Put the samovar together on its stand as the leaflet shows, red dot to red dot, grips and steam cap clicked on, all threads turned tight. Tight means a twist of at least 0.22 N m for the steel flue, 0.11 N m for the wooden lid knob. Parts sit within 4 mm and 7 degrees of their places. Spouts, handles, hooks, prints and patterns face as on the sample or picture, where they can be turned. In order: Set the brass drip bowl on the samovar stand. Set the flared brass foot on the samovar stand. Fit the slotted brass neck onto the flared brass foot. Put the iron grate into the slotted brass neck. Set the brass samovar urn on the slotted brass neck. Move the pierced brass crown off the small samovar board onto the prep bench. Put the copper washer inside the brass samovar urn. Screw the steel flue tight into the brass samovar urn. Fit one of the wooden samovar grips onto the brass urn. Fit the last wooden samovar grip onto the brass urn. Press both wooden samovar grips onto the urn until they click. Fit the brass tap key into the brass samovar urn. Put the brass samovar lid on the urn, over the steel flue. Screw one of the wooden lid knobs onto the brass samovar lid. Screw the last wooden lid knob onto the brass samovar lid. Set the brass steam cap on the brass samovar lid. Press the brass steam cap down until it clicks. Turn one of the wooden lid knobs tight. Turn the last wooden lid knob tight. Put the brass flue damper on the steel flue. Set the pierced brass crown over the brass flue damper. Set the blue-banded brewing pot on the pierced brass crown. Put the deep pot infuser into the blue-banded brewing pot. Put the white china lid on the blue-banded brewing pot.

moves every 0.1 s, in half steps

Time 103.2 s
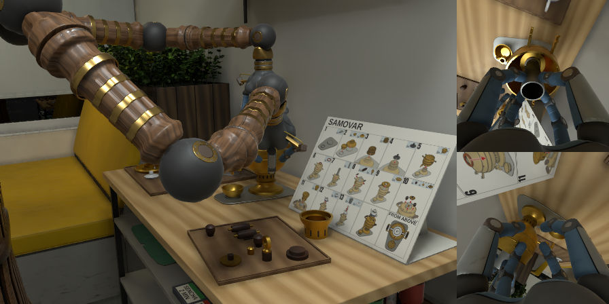C512 R529574560505576564400500507049t500465679i535500679m500534679r465500678e480545424 L528555594500600500513500599041t500530678i531500677m500469678r470501678e434479640

L498496500500592500500
L498496500500594500500e508496492
L498496500500594500500i475502487m502526486r525497487
L498496500500594500500e503500495
L498496500500592500500
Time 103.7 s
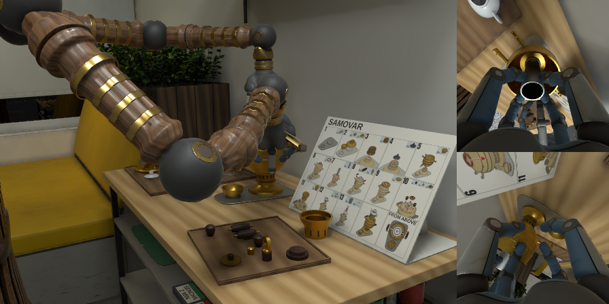C512 R529575560505576564400500507049t500465679i535500679m500534679r465500679e480545424 L529555594500600500586500551041t500530678i531500677m500469678r470500678e434478640

Rr501500500 L498496500500592500500e503498495
L498496500500592500500t500487493i479501490m501522489r520498490
L498496500500578500500t500495498i492500497m500509497r508499497e503496495
L496496499500560500500t500501500i501500500m500499500r499500500
L496498501500534500500t500501500r499500500
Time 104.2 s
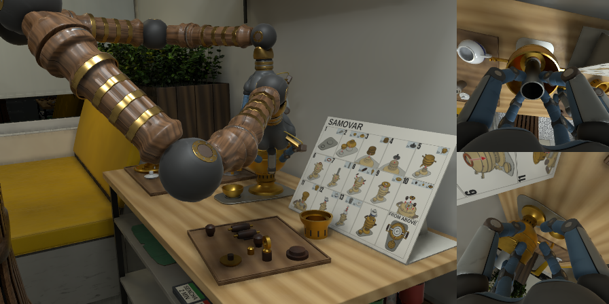C512 R529574560505576564400500507049t500465679i535500679m500534679r466500679e480545424 L529555594500600500599500485044t500531678i532500678m500467679r469500678e434477640

L498498500t500501499i501500499m500499499r499500499
Rr499500500 Lt500502499i502500499m500498499r498500499
Lt500504500i504500500m500497500r497500500
Lt500503500i503500500m500497500
Lt500502500
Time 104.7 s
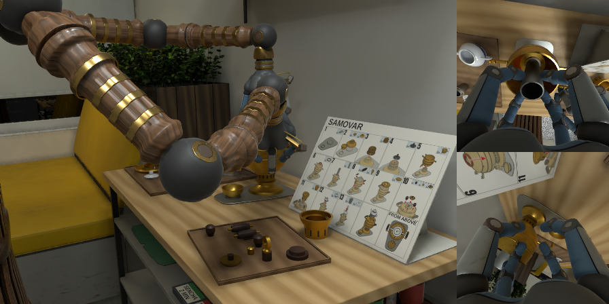C512 R529574560505576564400500507049t500465679i535500679m500534679r465500679e480545424 L529555594500600500598500480052t500535678i536500678m500463678r465500678e435477640

L496498501500498500500t500502501i501500501r498500501
L496498501500480500500t500502501i501500501r498500501
L496498501500456498500t500502501i502500501r498500501e503502497
Rr500499500 L496500501500432498500
L496498501500416500500m500499500r499500500e503506495
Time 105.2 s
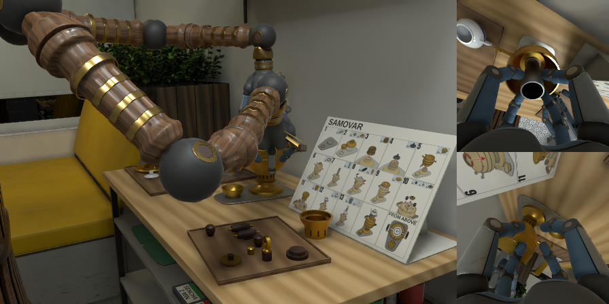C512 R529574560505576564400500507049t500465679i535500679m500534679r465500679e480545424 L529555594500600500598500520055t500537679i538500679m500463678r463500679e434477640

L496498501500408500500t500501500
L498498500500406500500e503502495
L496500501500408500500
Rr499499500 L496498501500408500500
L496498501500406500500e503506495
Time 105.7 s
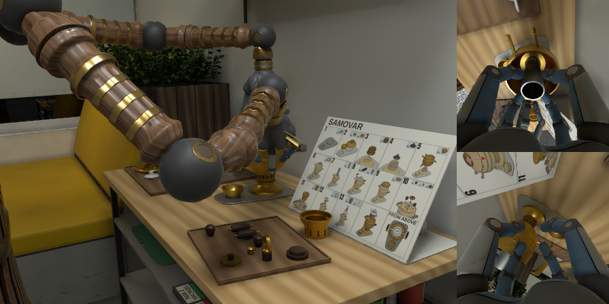C512 R529574560505576564400500507049t500465679i535500679m500534679r465500679e480545424 L528555594500600500545500589057t500538679i538500679m500462678r462500679e434479640

L496498501500406500500
L496498501500408500500e505502495
L496498501500408500500
L496496501500408500500
L496498499500406500500e503506495
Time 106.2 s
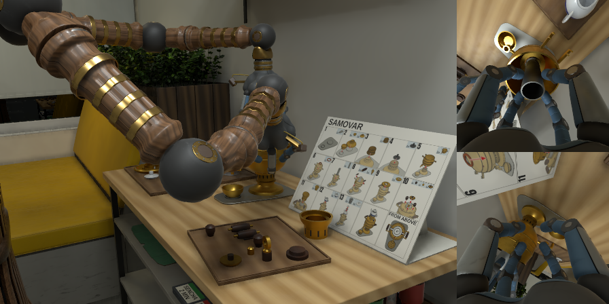C512 R529574560505576564400500507049t500465679i535500679m500534679r465500679e480545424 L528555595500600500457500590057t500538679i538500679m500462678r462500679e434480640

Rr499499501 L496500499500406500500
L498498499500408500500
L498498499500408500500e504510493
L496498499500408500500e503504495
L496500499500406500500
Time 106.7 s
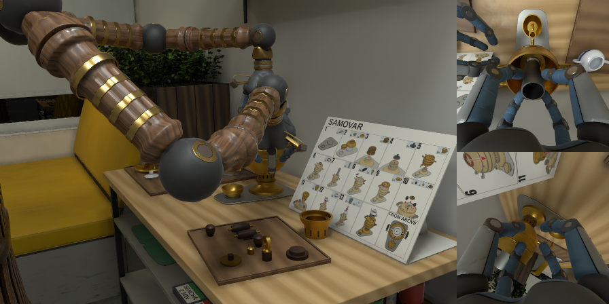C512 R529574560505576564400500507049t500465679i535500679m500534679r465500679e480545424 L528555594500600500403500522057t500538679i538500679m500462678r462500679e434481640

L498500499500406500500e504510493
Rr501500500 L498498500500408500500
L498496500500408500500e503502495
L498498500500406500500
L498498500500406500500
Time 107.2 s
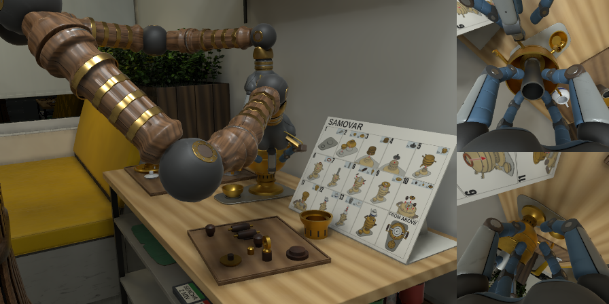C512 R529574560505576564400500507049t500465679i535500679m500534679r466500679e480545424 L528555594499600500423500437057t500538679i538500679m500462678r462500679e434482640

L498498500500408498500e503512495
L498500500500408498500
L498498500500408500500e504508493
L496498501500408500500
L498498500500406500500e506508492
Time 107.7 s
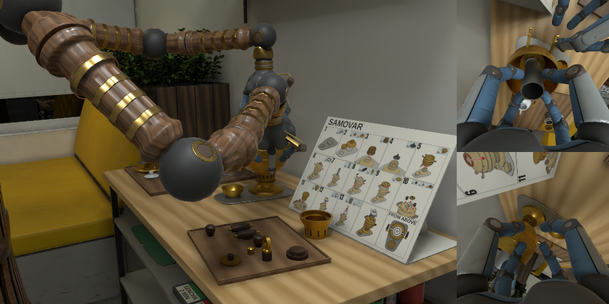C512 R529574560505576564400500507049t500465679i535500679m500534679r466500679e480545424 L528555594500600500501500400057t500538679i538500679m500462678r462500679e434485639

L498500500500412500500t500496500i496500500m500503500r504500500e504522491
L498498500500430500500m500504500r505500500
L496498501500452500500t500496500i495500500
L496498501502476500500t500496500i495500500m500504500r505500500
L496498499502502500500t500496500i496500500m500504500
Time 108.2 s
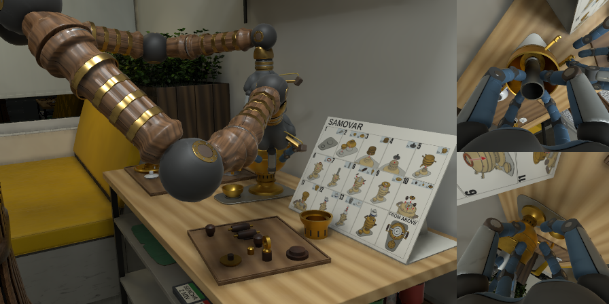C512 R529574560505576564400500507049t500465679i535500679m500534679r466500679e480545424 L528555594500600500547500412047t500532679i533500679m500466679r467500679e434489639

L498498499500530498500t500499500i499500499m500501500r502500499
L498498500500554498500t500494497i489500495m500510496r511499495e506484499
L496500501500576500500t500487493i479500489m500521490r521499489e508476498
L496498501500590500500t500483491i472500485m500528485r528499485
L496496499498594500500e505488497
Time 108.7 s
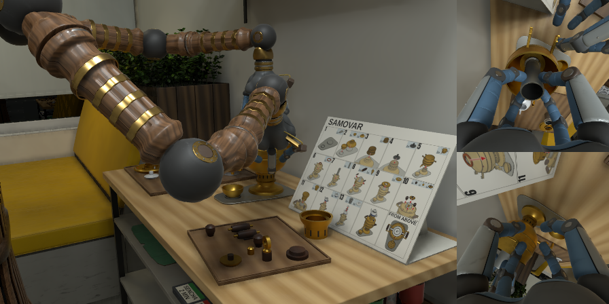C512 R529575560505576564400500507049t500465679i535500679m500534679r466500679e480545424 L528556594500600500484500401042t500529677i531499678m499468678r470502678e434486639

Rr499500499 L496496499498594500500m501526486
L496496501500592500500i474501486e507492494
L496496501500592500500
L496496501500594500500r527497485e501494498
L496496501500594500500
